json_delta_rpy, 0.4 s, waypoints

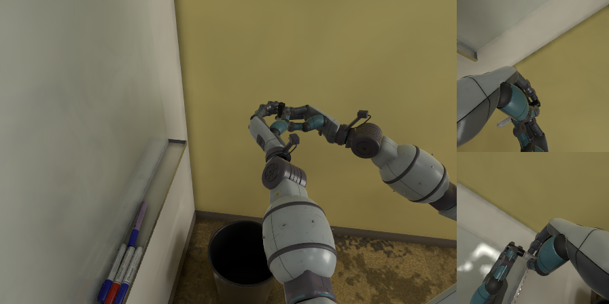R 760 185 833, 41 91 -1, 91 -41 0, 10, tips 21 42 153, 30 72 155, 5 73 154. L 758 205 886, 38 -93 5, -93 -38 -2, 12, tips 23 -43 153, 31 -75 155, 6 -75 154. Camera 180 822 1427, 61 -46 -64, -60 -80 0

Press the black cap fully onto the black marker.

{"right": {"position": {"x": 0.2, "y": 0.4, "z": 3.6}, "rotation": {"roll": 0.2, "pitch": -0.2, "yaw": 0.0}, "grip": 0.00, "thumb": {"thumb_x": 3.8, "thumb_y": 25.0, "thumb_z": -9.0}, "index": {"index_x": -0.9, "index_y": -16.6, "index_z": -6.6}, "middle": {"middle_x": 1.0, "middle_y": -8.8, "middle_z": -3.4}}, "left": {"position": {"x": 0.0, "y": 0.0, "z": -9.2}, "rotation": {"roll": 0.3, "pitch": 0.5, "yaw": 0.0}, "grip": 0.00, "thumb": {"thumb_x": 1.8, "thumb_y": -24.1, "thumb_z": -9.1}, "index": {"index_x": -1.6, "index_y": 16.8, "index_z": -6.5}, "middle": {"middle_x": 0.6, "middle_y": 8.9, "middle_z": -3.8}}}
